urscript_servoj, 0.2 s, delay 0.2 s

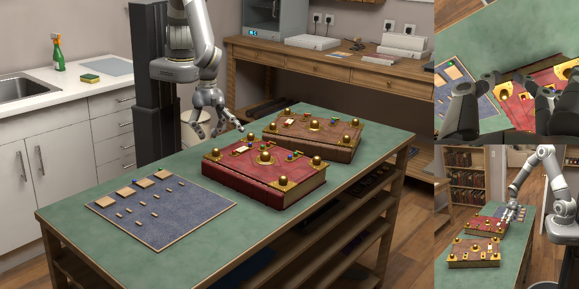R joints 55 29 13 119 -21 38 -96, 398 -315 985, 0 1 -100, 61 79 0, 23, tips 0 -24 176, 30 125 157, 0 22 178, -30 120 162. Torso joints 868. Base. Camera 1200 -1557 1616, -48 77 -42, 85 53 0
servoj([0.9513, 0.5112, 0.2298, 2.0812, -0.3711, 0.6648, -1.6689])
rq_move(217)
set_thumb([0.000, -0.024, 0.176])
set_index([0.030, 0.125, 0.157])
set_middle([0.000, 0.022, 0.178])
set_ring([-0.030, 0.120, 0.162])
set_torso([0.868])
set_base([0.000, 0.000, 0.0000])

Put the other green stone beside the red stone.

servoj([1.1726, 0.5800, 0.2503, 1.9900, -0.4138, 0.6983, -2.0069])
rq_move(216)
set_ring([-0.030, 0.124, 0.158])
set_base([0.000, 0.000, -0.0001])
